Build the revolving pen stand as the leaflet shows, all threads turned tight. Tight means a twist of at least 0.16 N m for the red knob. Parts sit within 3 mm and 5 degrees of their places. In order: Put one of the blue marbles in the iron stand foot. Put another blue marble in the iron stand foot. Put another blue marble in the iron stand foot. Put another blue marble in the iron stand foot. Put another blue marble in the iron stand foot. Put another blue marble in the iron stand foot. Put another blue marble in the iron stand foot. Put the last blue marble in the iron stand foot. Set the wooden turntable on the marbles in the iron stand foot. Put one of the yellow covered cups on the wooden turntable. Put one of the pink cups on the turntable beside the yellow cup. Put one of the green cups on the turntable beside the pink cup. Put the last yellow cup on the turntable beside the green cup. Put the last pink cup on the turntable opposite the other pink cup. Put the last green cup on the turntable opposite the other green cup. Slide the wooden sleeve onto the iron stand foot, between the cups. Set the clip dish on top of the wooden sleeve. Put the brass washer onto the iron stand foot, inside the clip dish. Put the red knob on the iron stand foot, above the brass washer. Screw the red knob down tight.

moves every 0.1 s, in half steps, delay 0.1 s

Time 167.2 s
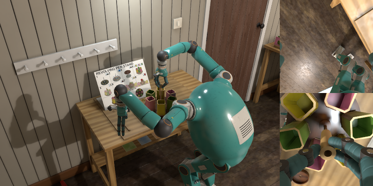C534 R531746650497600503422496563012t500484644i512511646m488516646e589694697 L471744544500600500515500599126t500575645i512426647m488426647e523715500

R498568501
R498566501
R500550500
R500534500e497510503
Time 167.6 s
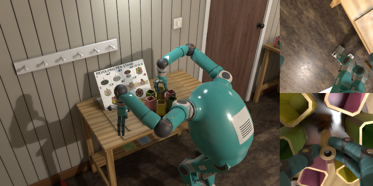C534 R531761650498600504422496563012t500484644i512511646m488516646e586700699 L471744544500600500515500599126t500575645i512426647m488426647e523715500

R500524500
R501516502
hold
hold
